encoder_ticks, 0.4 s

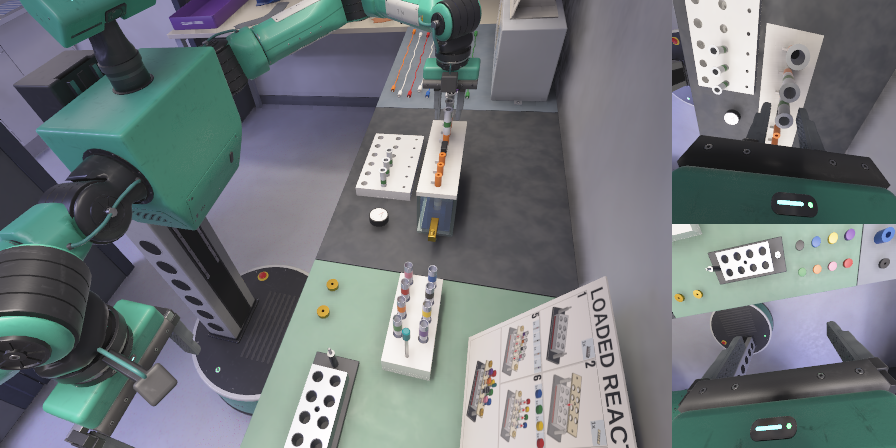R joints 11 96 18 119 -70 112 -147, 382 -480 320, 0 0 -100, 0 -100 0, 110. L joints 102 43 -93 91 -81 95 -43, 634 251 231, 0 0 -100, 100 -1 0, 35. Torso joints 630. Base. Camera 680 -546 748, -30 61 -74, 95 28 -15
2169,3135,2249,3397,1246,3318,372,110,3209,2543,993,3082,1125,3132,1561,35,630,0,0,2048

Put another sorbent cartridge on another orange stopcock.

2170,3134,2250,3398,1246,3320,373,110,3213,2540,995,3079,1127,3138,1564,31,630,0,0,2048
